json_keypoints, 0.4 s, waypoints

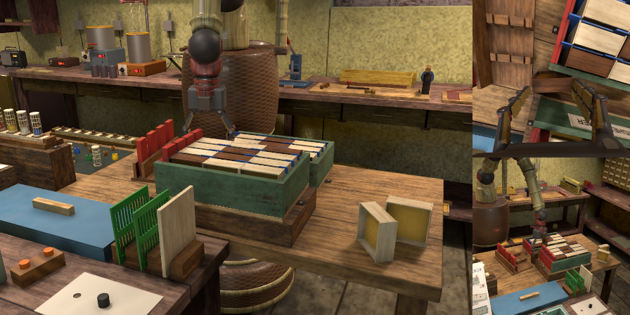R 596 115 828, -1 -1 -100, -16 99 -1, 94. Base. Camera 1604 481 1211, -90 -26 -35, -27 96 -2
{"arm": {"points": [596.9, 115.8, 947.5, 605.1, 58.7, 827.9, 586.9, 171.1, 827.2]}, "base": [0.0, 0.0, 0.000]}

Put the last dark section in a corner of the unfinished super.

{"arm": {"points": [596.5, 116.2, 948.7, 604.3, 65.5, 829.1, 587.2, 164.9, 828.4]}}
